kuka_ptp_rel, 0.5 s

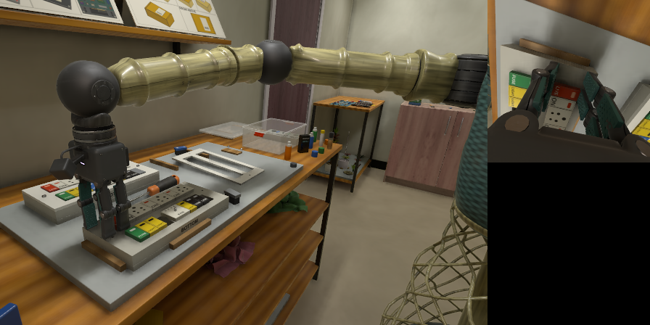R joints 93 23 80 63 96 84 -4, 951 -121 848, 0 -1 -100, 68 -73 0, 41. Torso joints 562. Base. Camera 841 389 1138, -26 -91 -34, -97 25 5

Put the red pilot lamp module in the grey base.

PTP_REL {A1 1.09, A2 0.38, A3 0.12, A4 0.97, A5 0.15, A6 0.59, A7 0.57}
GRIP(56.0)
